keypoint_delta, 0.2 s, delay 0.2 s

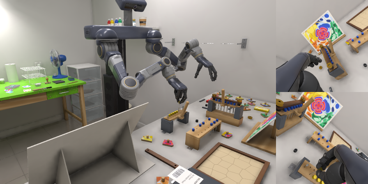R 244 363 998, 0 100 0, 72 0 -69, 2, tips 16 39 124, 23 53 125, 6 58 125, -10 43 56, -22 42 51. L 430 260 1145, 0 100 0, -71 0 70, 96, tips 15 12 123, 21 -106 124, 4 -106 125, -13 -107 122, -28 -104 102. Base. Camera 509, 0 29 96, 100 1 0

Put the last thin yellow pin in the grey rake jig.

R497533504503500498497500504t499509497i499497499m500493497r500500500l501500500 L500500500 B500500500
